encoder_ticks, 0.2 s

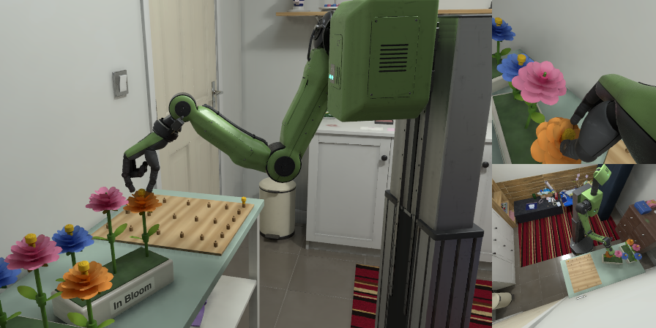R joints 21 -3 108 -89 8, 587 -120 261, 3 14 -99, 100 -9 2, 14, tips 16 26 124, 15 68 126, 6 43 72, -10 40 65. Torso joints 814. Base. Camera 441 927 643, -10 -95 -30, -99 11 -1
2285,2008,3272,1037,2141,14,16,26,124,15,68,126,6,43,72,-10,40,65,814,0,0,2048

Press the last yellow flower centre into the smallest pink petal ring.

2293,2008,3278,1022,2141,14,16,26,124,15,68,126,6,43,74,-10,40,65,814,0,0,2048
